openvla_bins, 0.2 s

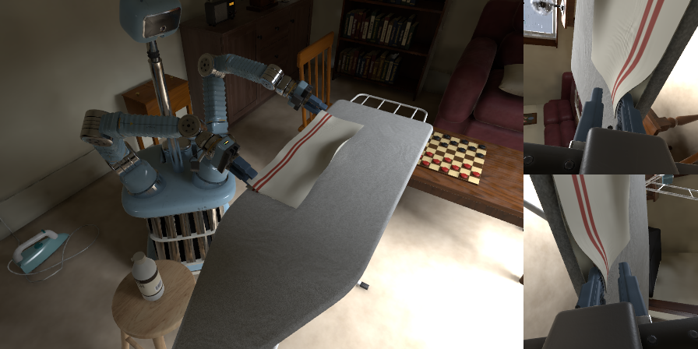R -33 7 927, 76 64 -13, 33 -55 -77, 20. L 223 -240 1213, 83 56 -3, -37 58 73, 20. Camera 1521, 0 -76 -65

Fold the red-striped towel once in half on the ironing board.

120 124 132 128 128 128 54 120 124 131 128 128 128 54
